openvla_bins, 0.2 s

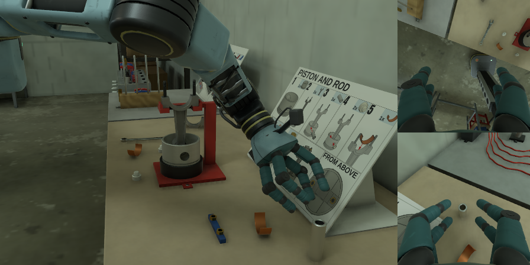R 186 107 606, 50 80 -31, -74 21 -64, 44, tips 19 -30 131, 19 30 131, -19 30 131, -19 -30 131. L -362 -394 1126, 0 95 33, 55 27 -79, 112, tips 19 66 131, 19 -66 131, -19 -66 131, -19 66 131. Base. Camera 416, 0 -95 -33

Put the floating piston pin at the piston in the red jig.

128 135 130 128 128 128 100 128 128 128 128 128 128 128 128 128 128 128 128 128 128 128 128 128 128 255 128 128 128 128 128 128 128 128 128 128 128 128 128 128 128
